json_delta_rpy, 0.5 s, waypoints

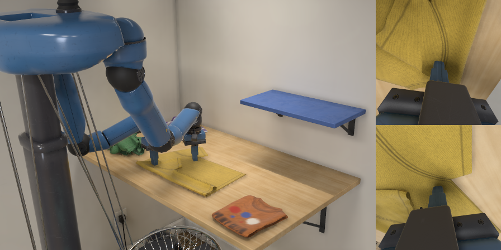R 554 14 14, 0 -1 -100, 86 -50 0, 0. L 397 107 17, 0 1 -100, -100 9 0, 0. Base. Camera -617 -1297 815, 62 71 -34, 75 -67 -4

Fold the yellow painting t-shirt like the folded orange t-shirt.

{"right": {"position": {"x": 0.0, "y": -0.2, "z": -2.0}, "rotation": {"roll": 0.0, "pitch": 0.1, "yaw": 0.1}}, "left": {"position": {"x": -8.9, "y": 5.1, "z": -0.1}, "rotation": {"roll": 0.0, "pitch": 0.1, "yaw": 0.0}}, "base": {"forward": 0.0, "left": 0.1, "turn_left": 0.0}}
